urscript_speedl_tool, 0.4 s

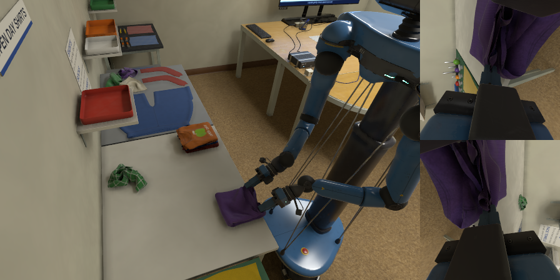R 213 973 725, -79 52 -32, -50 -85 -15, 4. L 262 973 601, -82 53 -23, 49 85 20, 4. Base. Camera 1023, 2 68 73, 100 -3 0

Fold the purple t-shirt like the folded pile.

speedl(in_tool([-0.001, -0.049, 0.001, -0.15, -0.02, 0.00]), a=5) # right
rq_move(255) # right
speedl(in_tool([-0.003, 0.046, 0.002, 0.15, 0.01, 0.01]), a=5) # left
rq_move(255) # left
set_base([0.000, 0.000, 0.000])
